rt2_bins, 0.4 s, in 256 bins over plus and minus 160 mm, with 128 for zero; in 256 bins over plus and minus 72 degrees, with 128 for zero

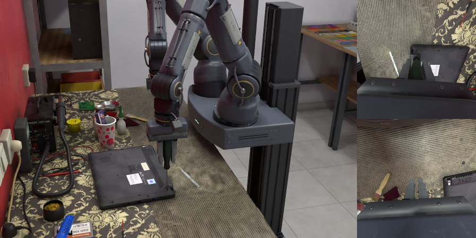R 304 -36 123, 0 0 -100, 8 100 0, 7. L 362 381 131, 0 0 -100, 100 1 0, 26. Base. Camera 588 1452 747, -22 -89 -41, -97 23 1

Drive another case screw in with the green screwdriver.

0 128 128 128 128 128 128 235 128 128 130 128 128 128 255 128 128 128
